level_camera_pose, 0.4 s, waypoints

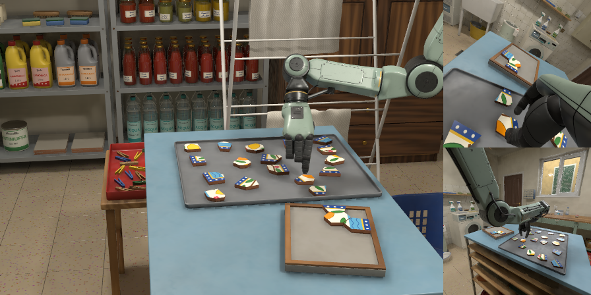R 229 700 1538, 8 100 -1, -12 1 -99, 17, tips 20 31 149, 20 81 150, 8 53 90, -14 49 80. Base. Camera 758, 0 39 92, 100 -1 0
R557675635508600499488501401017t500500500i500500500m500500500r500500500 B500500500

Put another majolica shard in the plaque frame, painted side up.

R558675634509600499492500400017m500500499r500500499
